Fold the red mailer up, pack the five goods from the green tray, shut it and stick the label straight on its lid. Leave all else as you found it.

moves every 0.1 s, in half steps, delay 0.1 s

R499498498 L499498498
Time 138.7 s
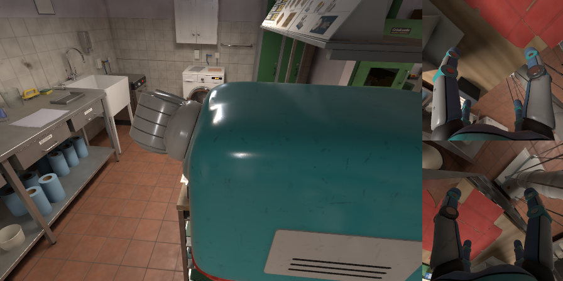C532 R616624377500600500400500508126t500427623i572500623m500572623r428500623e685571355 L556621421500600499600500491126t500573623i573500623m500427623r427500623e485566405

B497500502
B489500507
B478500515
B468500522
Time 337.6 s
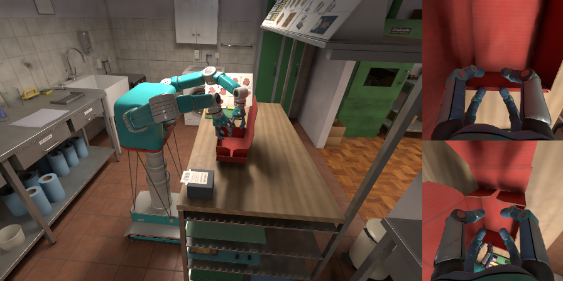C532 R529628478538591513440513579040t500473623i527500623m500527623r473500623e465566415 L552644535499600491423494436042t500528623i528500623m500473624r473500624e508581597

R509502392514496504500
R508508393517496501500 Lm500495501r492500502
R508514393520496501500
R508518393521496503500
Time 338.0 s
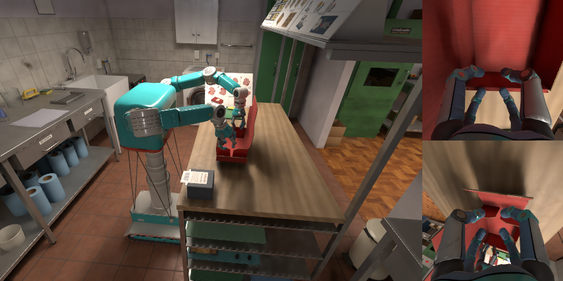C532 R531629454535590525438503578039t500474623i527500623m500527623r473500623e451574402 L552644535500600491423494436042t500528623i528500623m500472623r473500623e508581597

R506520394521494503500e466528476
R504516422514496501500e480518486 Lr492500502
R502506466e493506495
hold
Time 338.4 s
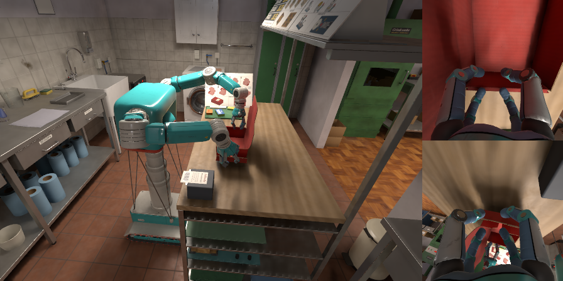C532 R531633433533586539436490576039t500474623i527500623m500527623r473500623e444580397 L552644535500600491423494436042t500528623i528500623m500472623r473500623e508581597

R500498503500500500500
hold
hold
hold
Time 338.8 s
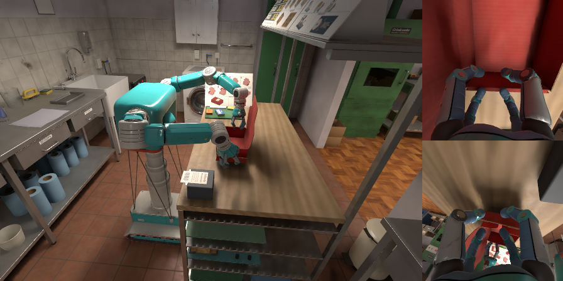C532 R531633432533586539436490576039t500474623i527500623m500527623r473500623e444580397 L552644535500600491423494436042t500528623i528500623m500472623r473500623e508581597

R503500500 Lr492500503
R504500502
hold
Lr491500503
hold
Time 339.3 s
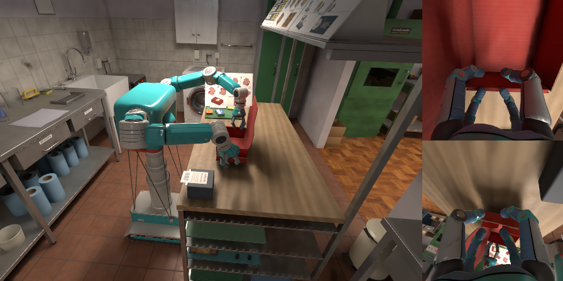C532 R532634432533586539436490576039t500474623i527500623m500527623r473500623e444580397 L552644535500600491423494436042t500528623i528500623m500472623r473500623e508581597

hold
R504530507504498505500t500494500i505500500m500506500r495500500
R509560516505498509500t500489500i511500500m500511500r489500500
R509566526505498509500i510500500
R509554535505498506500
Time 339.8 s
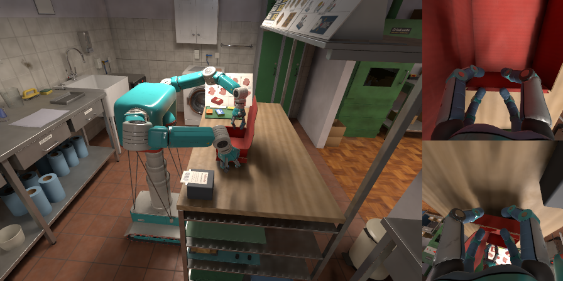C532 R532640434529586541435486575049t500469623i531500623m500531623r469500623e447583397 L552644535500600491423494436042t500528623i528500623m500472623r473500623e508581597

R506530537507498502500
R505504533509498498500
R503492531509500495500
R503490534510500496500e503494503
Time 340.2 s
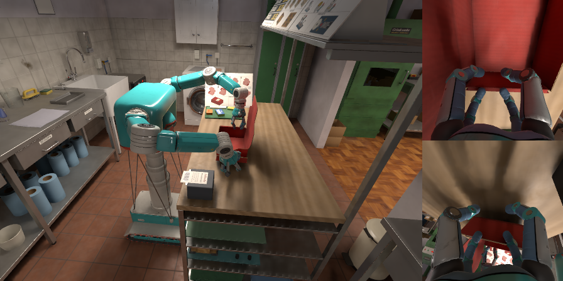C532 R534648442527584546435481573061t500463623i537500623m500537623r462500623e452586398 L552644535500600491423494436042t500528623i528500623m500472623r473500623e508581597

R505484549509500498500 Lr491500504
R508476564506498500500 Lm500496502
R509478577505496509500 Lr490500504
R510482582503494519500 Lm500496502
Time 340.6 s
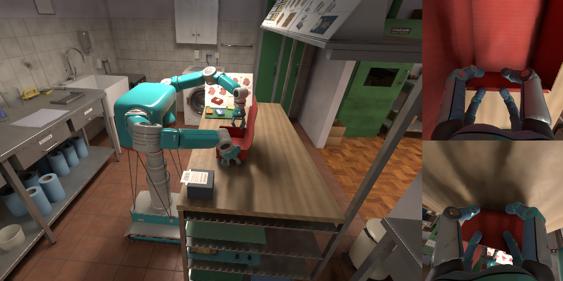C532 R535644453529581551434478572061t500463623i538500623m500537623r462500623e454584400 L552644535500600491423494436042t500528623i528500623m500472623r473500623e508581597

R509492574496494522500e559486544
R507500563487496522500m500501501e559482550 Lr490500503
R508502552481496521500e554478554
R507502544480496520500m500502501e553484555
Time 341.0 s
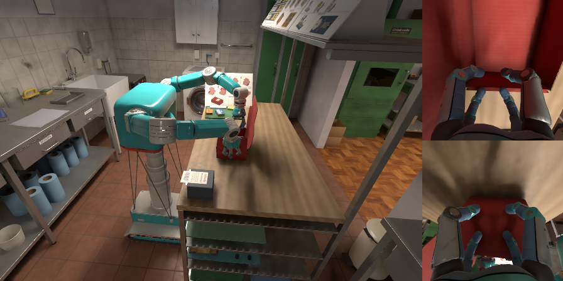C532 R536643468514586550435470570060t500463623i538500623m500536622r462500623e467582409 L552644535500600491423494436042t500528623i528500623m500472624r473500623e508581597

R507506536494498511500m500502501e533500532
R509510526510500502500m500503501 Lm500496501
R511516522517500498500
R512522524516500497500
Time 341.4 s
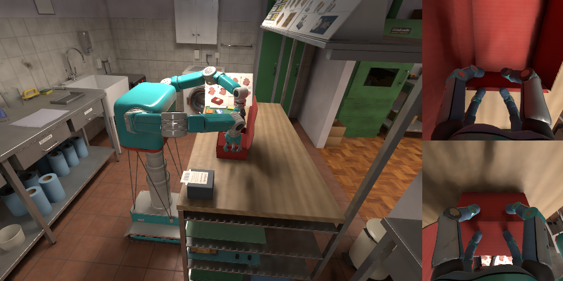C532 R538644476505589546437467570061t500463623i538500623m500537623r462500623e474581416 L552644535500600491423494436042t500528623i528500623m500472624r473500623e508581597

R513526521510500499500
R512530514 Lr489500502
R511530506496500498500
R508528501492500499500r500500501
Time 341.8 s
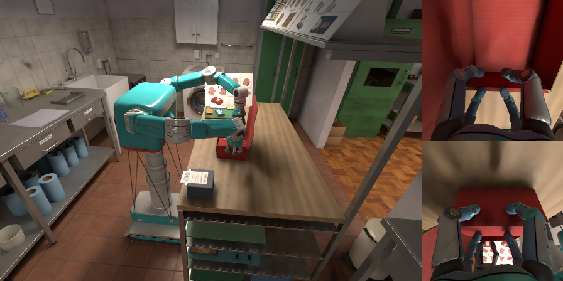C532 R540649480505584553436462567064t500463623i538500623m500540624r462500622e477587416 L552644535500600491423494436042t500528623i528500623m500472624r473500623e508581597

R506520498486502502500m500498500
R505510496483502502500m500498499
R504504499483500502500m500497499e511480522
R504502499483500502500m500497499r502500500
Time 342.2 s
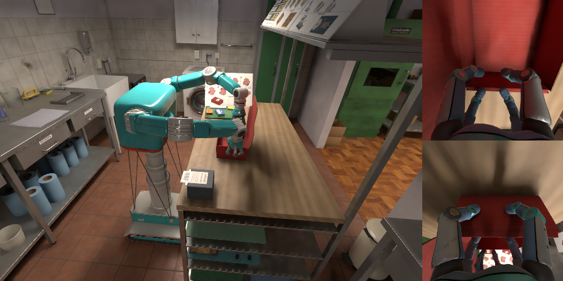C532 R542653480505589546437467570064t500463623i538500623m500540624r461500623e479586419 L552644535500600491423494436042t500528623i528500623m500472623r472500623e508581597

R504502499484500503500
R503504497484500503500m500496499r502500500 Lr489500503
R505506496483502502500m500496500r502500500 Lm500497501
R505508496480502501500
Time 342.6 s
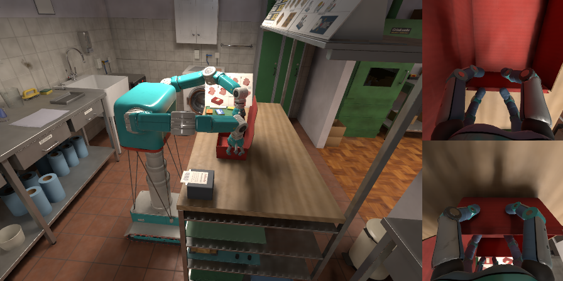C532 R542653480504593536437474573063t500463623i538500623m500539623r461500623e481583424 L552644535500600491423494436042t500528623i528500623m500472623r472500623e508581597

R505510496479500503500m500496500r503500500
R505510496479500503500m500495500
R505508496479502503500
R505508496479502503500m500495499
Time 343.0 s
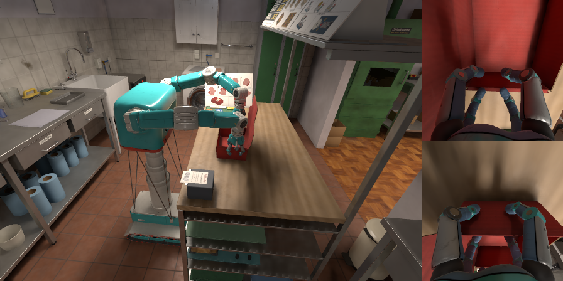C532 R543654480503598521437485576063t500463623i538500623m500539623r462500623e485580431 L552644535500600491423494436042t500528623i528500623m500472623r472500623e508581597

R504508499479500503500m500495499e513486536
R505510503480500501500
R505512506480502501500
R504512505479500503500m500497500
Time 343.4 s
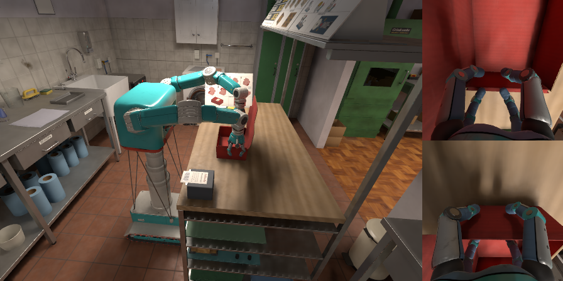C532 R544655480501600508437494578060t500463623i538500623m500537623r464500623e487578437 L552644535500600491423494436042t500528623i528500623m500472623r472500623e508581597

R504510505479500503500r499500500
R504510505483500502500m500499500
R503506503490500501500m500499501
R501502502r499500500
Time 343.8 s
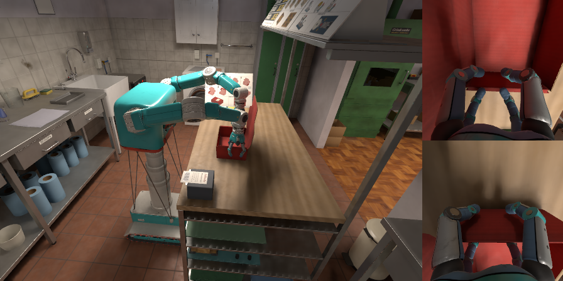C532 R544658481499600494437505578060t500463623i538500623m500536623r464500623e490578445 L552644535500600491423494436042t500528623i528500623m500472623r472500623e508581597

Rm500500501
hold
Rt500504500i496500500m500499500r504500500 Lm500498501
Rt500505500i495500500r505500500
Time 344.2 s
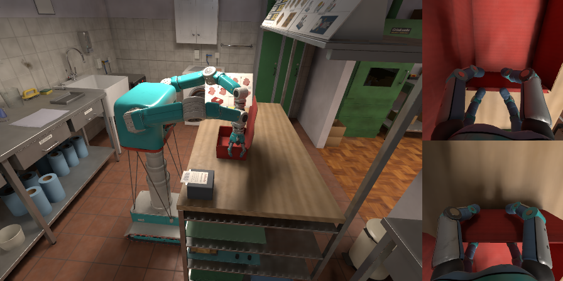C532 R545658481499600492437506578060t500463623i538500623m500536624r463500623e490578445 L552644535500600491423494436042t500528623i528500623m500472623r472500623e508581597

R499502498503500500500t500505500r505500500
R500502497504500499500t500505500i495500500r501500500 Lr488500503
R500502497504500499500t500505500i495500500r499500500
R500500500504500499500t500505500i495500500 Lr488500503
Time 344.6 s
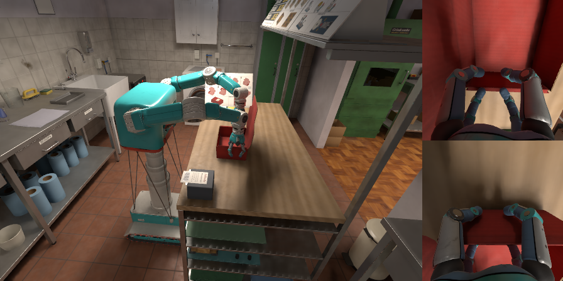C532 R544659481500600494438505578054t500468623i533500623m500536624r465500623e490579444 L552644535500600491423494436042t500528623i528500623m500472623r472500623e508581597

R500500500506500500500t500505500i495500500 Lr488500504
R502502499t500505500i495500500 L500516503
R502502499503500500500t500505500i495500500
R502502499504500499500t500505500i495500500r501500500
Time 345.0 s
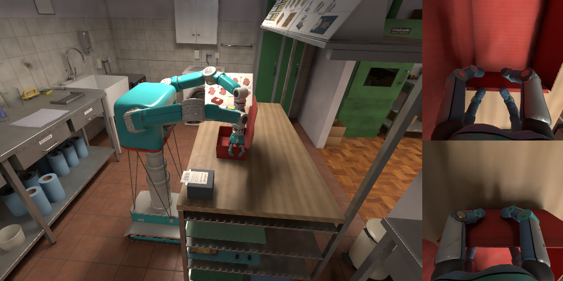C532 R544659481500600497438502578048t500474623i527500623m500536623r464500623e490579443 L552644535500600491423494436042t500528623i528500623m500472623r472500623e508581597

R500502497504500499500t500499500i495500500 Lm500498501
R499502498504500499500t500499500i495500500
R500502500504500499500i495500500
R502502499506500500500t500507498i492500497m500491498r509500498
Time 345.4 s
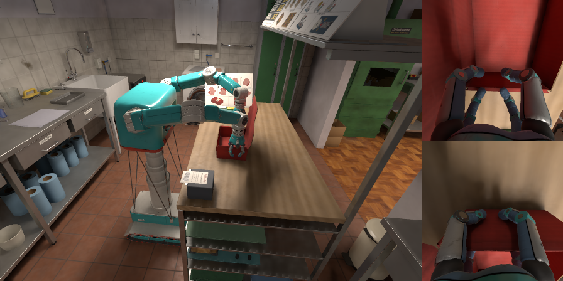C532 R544659481501600501438500578047t500476623i523500623m500536623r464500623e489580441 L552644535499600491423494436042t500528623i528500623m500472623r472500623e508581597

R502502499t500517493i478500489m500475492r524500492
R500502500503500500500t500525486i468500478m500463483r536500483
R500500500504500499500m500468484
R503496503506500498500i471500479m500477488r523500489
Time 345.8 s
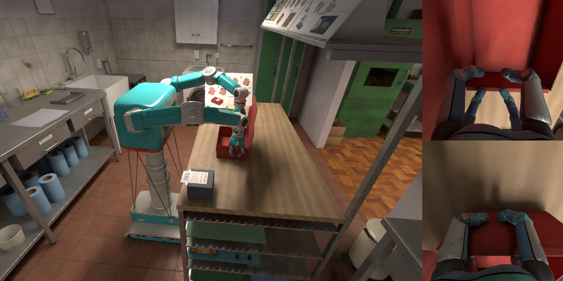C532 R544660480500600504438497578027t500484621i517500621m500524621r476500620e489581439 L552644535499600491423494436042t500528623i528500623m500472623r472500623e508581597

R501494507507498499500t500514491i474499480m501485492r515499492 Lm500499501
R501494507i474499481m501486493r514499493
R501496507506500500500i474499481m502486493r514499493 Lr489500503
R501496507507500499500i474499481m502485492r514499493e497498497
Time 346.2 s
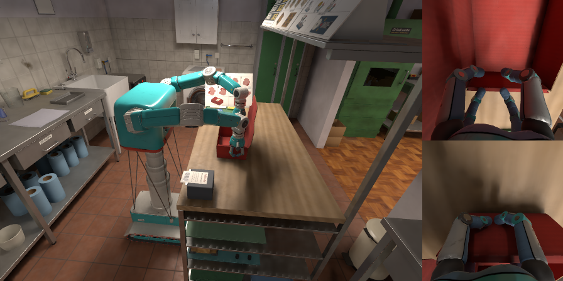C532 R544660479501600507437495578014t500489618i512500619m500517618r483500618e488581437 L552644535499600491423494436042t500528623i528500623m500472624r472500623e508581597

R501494507506500498500i475499480m502485492r514498492
R501494507506500498500t501512492i474498480m503485492r515498492 Lm500499500
R501494504507500499500i474498480m503485492r515498492
Rt501512493i474498480m503485492r515498493
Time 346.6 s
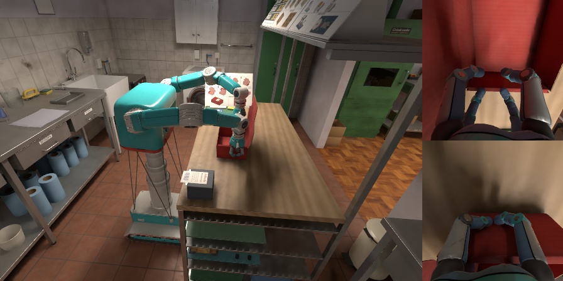C532 R544660479501599510437493577013t500490617i512500619m500517618r483500618e488581436 L552644535500600491423494436042t500528623i528500623m500472624r471500623e508581597

R501494504504500499500t501511493i474498480m504485492r515498492 Lr490500503
Rt501511493i475498480m504485491r515497492
Rt501511492i474498479m504485491r515497491
Rt501511492i474498479m504485491r515497491 Lr491500503
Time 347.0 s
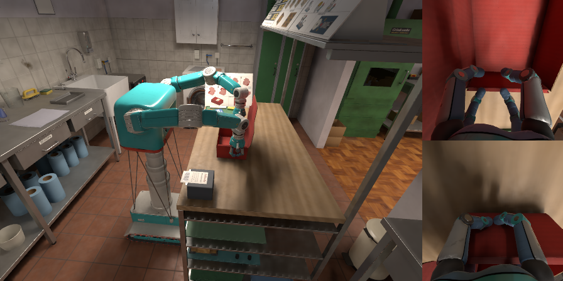C532 R544660479501599513437491577013t500491617i511500619m500517619r483500618e487581435 L552644535499600491423494436042t500528623i528500623m500472623r471500623e508581597

Rt501511492i474497479m505485491r515497491
Rt501511493i474497479m505485491r514497492
Rt501511493i474497479m505485492r514497492 Lm500500499e509526511
Rt501510493i474497479m505485491r514497492 Le513540515
Rt501510493i474497479m506485491r514496492 Lr492500502e513546518
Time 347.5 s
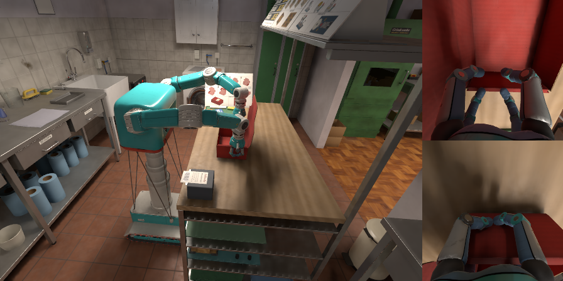C532 R544660479501599513437491577012t500491617i511500618m500517618r483500618e487582435 L552644535499600492423494437043t500528623i528500623m500472623r471500623e509582597

Rt501510493i474497479m506485491r514496492 Le513550515
Rt501510493i475497479m506485492r514496492 Le512550511
Rt501510493i475497478m506486491r514496492 Lr492500503e511552509
Rt501510493i475497478m506486491r514496492 Lm500500501e507554505
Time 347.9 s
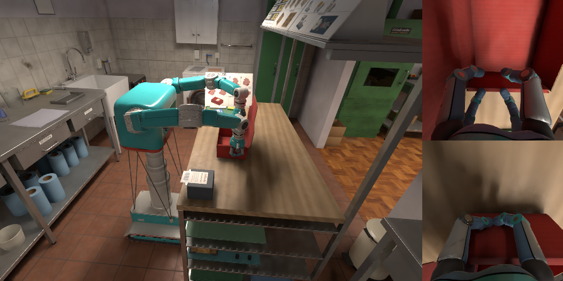C532 R544660479501599513437491577012t500492617i510500618m500517618r483500618e487581435 L552644535499600491423494437042t500528623i528500623m500472622r471500623e511591599

Rt501510493i475497478m506486491r513496492 Le505556503
R501496507t501510494i475497479m507486492r513496493 L497506500t500496500i496500500m500504501r501500502e507556499
R501498507t501510494i475497479m507486492r513496493 L499486498r503500501
R500498506t501509493i475497478m507486492r513496492 L486468496499500493500t500495500i496500500m500505500r505500500
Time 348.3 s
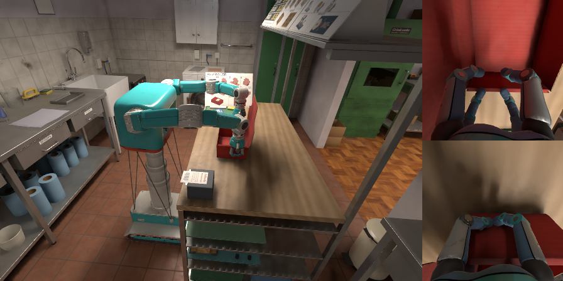C532 R544660479501599513437491577011t500492617i509500618m500517618r483500618e487582435 L552644535499600491423494437041t500527623i527500623m500472623r471500623e512600599

Rt501508495i477496481m507488493r511496494 L455458494501500480500t500495500i496500500m500506500r507500499
R497496505t501502499i483496488m508496498r503495499 L430466489501500470500t500496500i496500500m500506499r507500499
R499496514t501502499i483496487m508496498r503495499 L425472477501498467500t500495500i496500500m500505500r506500500
R500498524t502503498i483496487m508495497r503495498 L431478459502498469500t500495500i495500500m500505500r505500500
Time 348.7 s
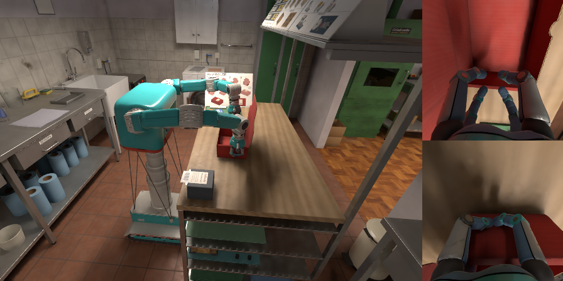C532 R545660480501599513437491577012t500492617i509500618m500518618r483500618e487582435 L544637534512599492423504437029t500521623i522500623m500479623r477500623e512596605

R498498531t502503498i483496487m508494497r504495498 L438488443505498469500i495500500m500505500r505500500
R500496537t502503498i483496487m508494497r504495498 L446494431508498469500t500495500i495500500m500505500r505500500
R500496537t502503498i483496487m508494497r504495498 L450498424506498471500t500495500i495500500m500505500r505500500
R499498533t502503498i483496487m508494497r504495498e508500522 L456502419508500475500i495500500m500505500r505500500
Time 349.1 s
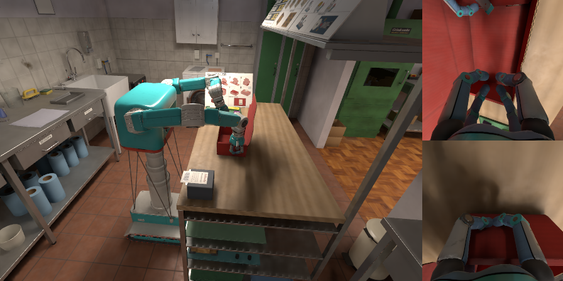C532 R545660487502599513437491577013t500492617i509500618m500518618r482500618e489582439 L531635522536593496427525436018t500516623i517500623m500484623r483500623e511590597

R498498523t502503498i483496487m508494497r504495498e504494517 L465506417510498484500t500495500i495500500m500505500r506500500
R499500514t502503498i483496487m508494497r504495498 L475516413509498492500t500495500i495500500m500506500r506500500
Rt502503498i483496487m509494497r504495498 L485530415506500495500t500495500i495500500m500506500r506500500
R498500501t502503498i483496487m509494497r504495498 L493530434503500497500t500495500i495500500m500506500r506500500
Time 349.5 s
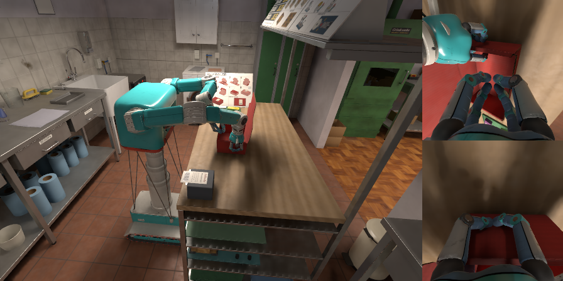C532 R545661492502599513437491577013t500492617i509500618m500518618r482500618e491582443 L524637504548588502432538437007t500510623i512500623m500489624r489500624e505589575

Rt502503498i483496487m509494497r504495498 L497512469t500495500i495500500m500506499r506500499
Rt502503498i483496487m509494497r504495498 Li494500500m500505499r506500499
Rt502503499i483495487m509494497r504495498 L500498503499500498500t500498499i496500499m500504498r504500498
Rt502503499i483495487m509494497r504494498 L498498501t500494497i492500496m500509496r510500496
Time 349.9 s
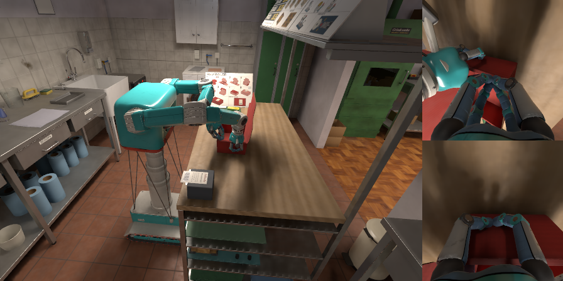C532 R545661492502599513437491577013t500492617i509500618m500518618r481500618e491582443 L523641495549587504433540438000t500506624i509500625m500493625r491500625e501591566

Rt502503498i483495487m509494497r504494498 Li492500495m500510495r510500495
Rt502503498i483495487m509494497r504494498
Rt502503498i483495487m509494497r504494498 Li492500496
R496494501t502503498i483495487m509494497r504494498 L496496501
Rt502503498i483495488m509494497r504494498
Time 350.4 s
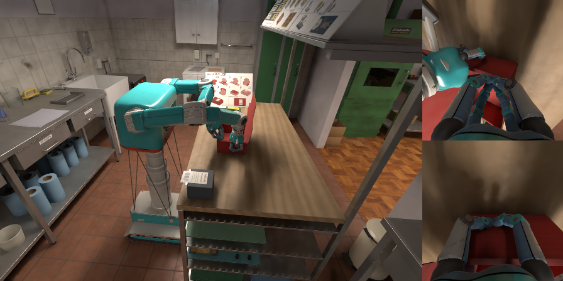C532 R545661492502599513437491577013t500492617i509500618m500518618r481500618e491582443 L523641495549587503433540438000t500506624i508500624m500494624r492500625e501591566

Rt502503498i483495488m509494497r504494498
R497496500t502503498i483495488m509494497r504494498 Lm500508496
Rt502503498i483495488m509494497r504494498 Lt500495497i493500496r509500495
Rt502503499i483495488m509494497r505494498 L498498501
Rt502503499i483495488m509494497r505494498 L501502510
Rt502503498i483495488m509494497r505494498 L503508516e510512515
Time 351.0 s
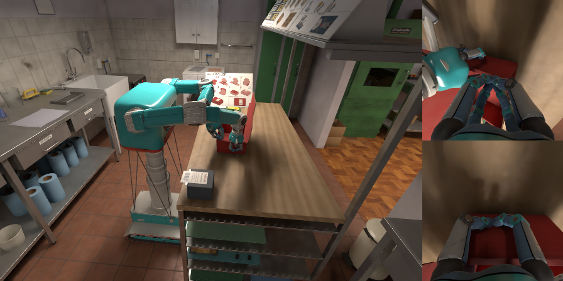C532 R545661492502599513437491577013t500492617i509500618m500519618r481500618e491582443 L523641496549587503433540438000t500506624i508500624m500494624r492500625e501591566

Rt502503498i483495488m509494497r505494498 L503512513r508500495e509518511
Rt502503498i483495488m509494497r505494498 L501516504e504512505
Rt502503498i483495488m509494497r505494498 L497518500r508500496e502512499
Rt502503498i484495488m509494497r505494498 L497522500t500494496i489500493m500512492r512500493
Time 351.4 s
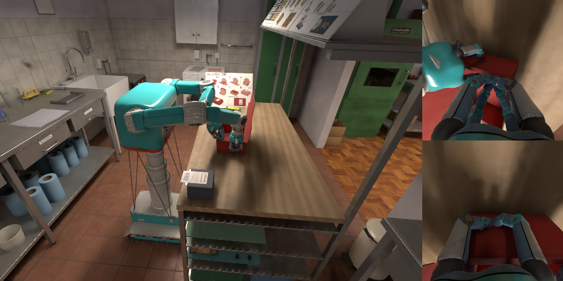C532 R545661492502599513437491577013t500492617i508500618m500519618r482500618e491582443 L524644498549587503433540437000t500505623i508500624m500494624r492500624e503593568

Rt502505497i481495485m509491495r508494496 L498520501t500486490i475500483m500526481r526500482
R498496501503500500500t502507495i478495482m508487493r512494494 Lt500479483i466500469m500536467r536500468
Rt502509494i476495479m508484491r515494492 Lt500479482i465500468m500536465r536500466
Rt502507495i477495481m509487492r512494493 Lt500480483
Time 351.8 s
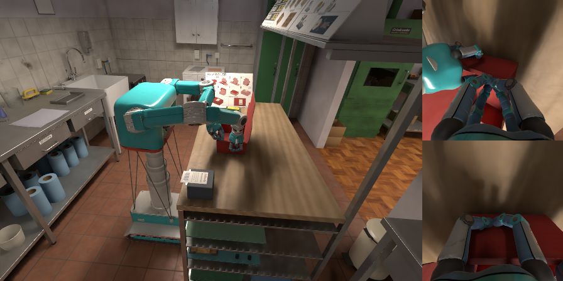C532 R545661492502599514437490577012t500493617i508500618m500518618r482500618e491582443 L523645498550587503433540437000t500501620i507500623m500494624r493500624e503594568

Rt502504498i483494487m509491495r508494496 L498514504t500482487i469500474m500533471r533500472
Rt502506496i481495485m509488493r511494494 L498518504t500486490i473500479m500529477r528500478
Rt502508494i476495479m509485491r514494492 L500522503t500489493i478500485m500524483r523500484
Rt502509494i475495478m509485491r514494492 Lt500493497i484500491m500518489r518500490
Rt502508495i477495481m509485491r514494492 Lt500497500i490500495m500512494r512500494
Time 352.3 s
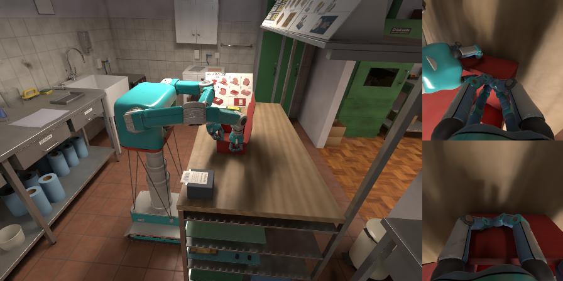C532 R545661492502599514437490577011t500493616i508500618m500518618r482500618e491582443 L524645498550586503433541437000t500501620i507500623m500494624r493500624e503594568

Rt502508495i479495483m509485491r514494492 Lt500498500i490500495r512500494
Rt502508495i478495482m509485491r514494492 Lt500497500
Rt502508495i477495481m509485491r514494492 L500522503t500497499i487500493m500515491r515500492
Rt502508495i476495480m509485491r514494492 Lt500496498i485500492m500517490r516500491
R497494500500500500500t502506496i480498485m506487493r511497494 Lt500495497i484500491m500518489r518500490
R497494500498500501500t501502498i492498495m503495498r504498498 Lt500494497i483500490m500519488r519500489
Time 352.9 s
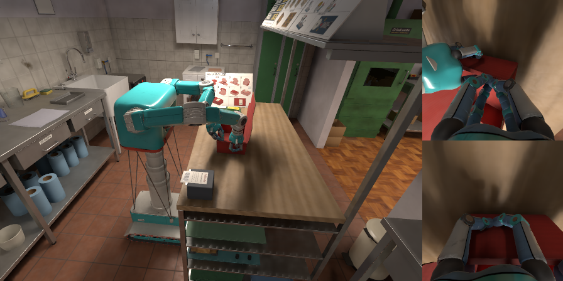C532 R545661492502599514437490577011t500493617i508500618m500518618r482500618e491582443 L523645497550587503433540437000t500500620i508500624m500493625r492500625e503594568

R498494501496500501500t500499500i501500500m500501500r499500500 L500524503i482500489m500521487r520500488
R498494501494500500500 Lt500493496i481500488m500522486r521500487
R498496501494500500500 L500524503t500495497i484500491m500518489r518500490
R498498501496500501500 L500524503t500498499i489500494m500513493r513500493
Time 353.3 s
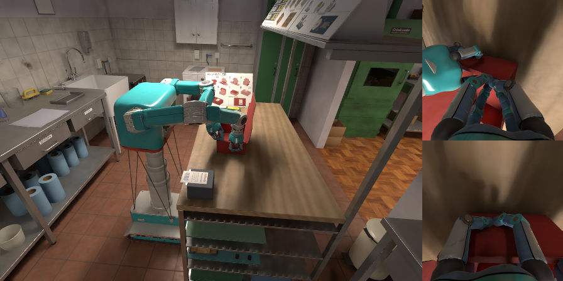C532 R545661492502599511437493578015t500491617i509500618m500520619r480500619e491582444 L523645498550586503434541437000t500500620i508500624m500493625r492500624e503594568

R500498500496500501500
L500526503
hold
Rt500502499
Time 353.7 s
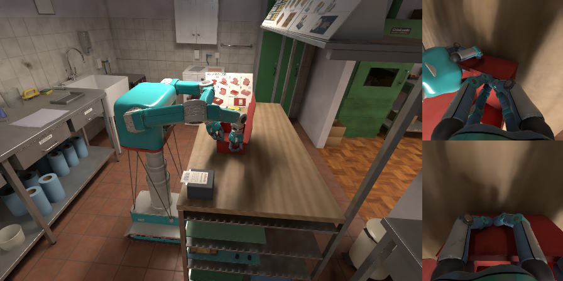C532 R545661492501600508437495578016t500491618i510500618m500520619r480500619e492581446 L523645498551586502434541437000t500500620i509500624m500492625r492500625e503594568

R500498500t500503498r502500499
Rm500498499
hold
hold
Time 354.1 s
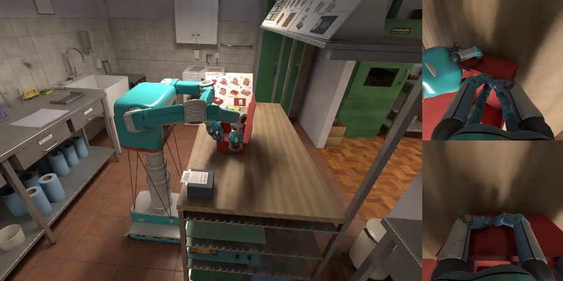C532 R545661492501600508437495578015t500491617i510500618m500520619r480500619e492581446 L523645498551586502434541437000t500500620i509500623m500492625r492500625e503594568

Rt500492501i510500502m500506501r495500501
Rt500486503i517500504m500511503r490500503
Rt500481505i518500505m500514504r487500504
Rt500488504i511500503m500509503r492500503
Rt500494503m500501502r498500502
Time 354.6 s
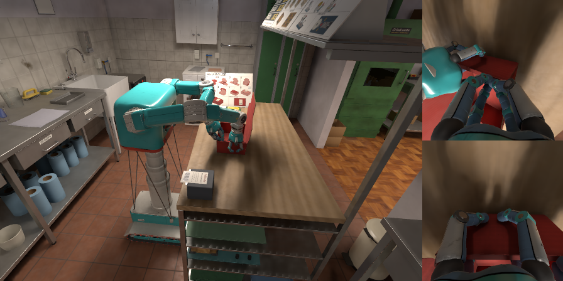C532 R544661493501600508437495578036t500479620i522500621m500528621r472500621e491581446 L523645498551586502434541437000t500500620i509500623m500492625r492500625e503594568

Rm500496501r503500501
R502488499
R500466500
R500448500
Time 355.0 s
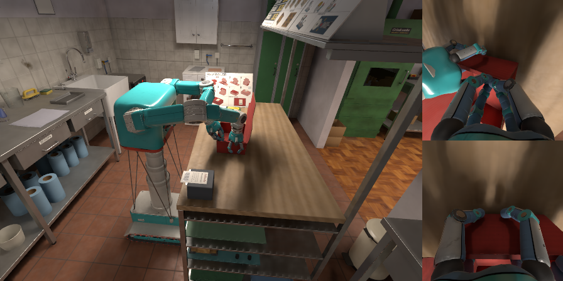C532 R544660492501600508437495578043t500473623i527500623m500529623r471500623e491581446 L523645498551586502434541437000t500500620i509500623m500492625r492500625e503594568

R500442500
R501442502503500500500e490472501
R501444502e489472502
R505454509i501500501
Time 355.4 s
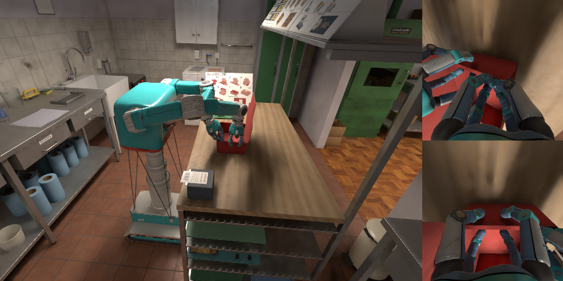C532 R544648493501600508437494578041t500473623i527500623m500528623r472500623e489575445 L523645498551586502434541437000t500500620i509500623m500492625r492500625e503594568

R511474528t500499500
R510496533
R506512519
R503518503
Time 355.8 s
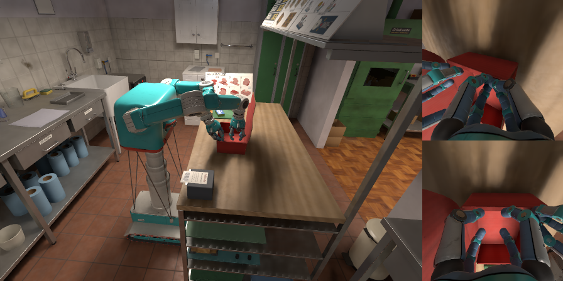C532 R546642498501600509437494578042t500472623i528500623m500528623r472500623e490573449 L523645498551586502434541437000t500500621i509500623m500492625r492500625e503595568

R502520499
R502520499
R503520500
R503524500
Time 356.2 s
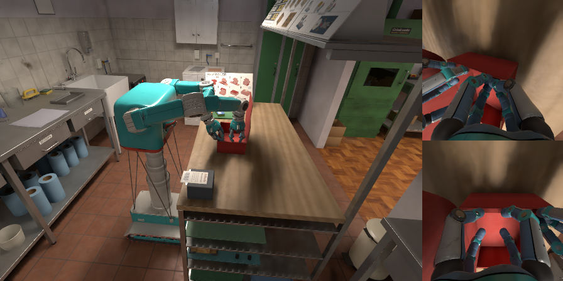C532 R546645498501600509437494578042t500472623i528500623m500528623r472500623e490575449 L523645498551586502434541437000t500500621i509500623m500492625r492500625e503595568

Ri500500501
hold
Rt500502500i498500500m500496499r503500499
Rt500505498i493500498m500491497r509500497
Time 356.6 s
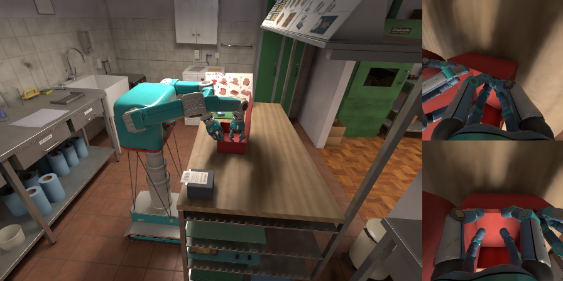C532 R546645498502600508437495578042t500472623i528500622m500528623r472500623e491576450 L523645498551586502434541437000t500500621i509500623m500493625r492500625e503595568

R503524500t500509497i488500497m500486495r514500495
R501526502i488500497 L500528500
Rr507500498
Rt500504500i499500500m500500501r500500501
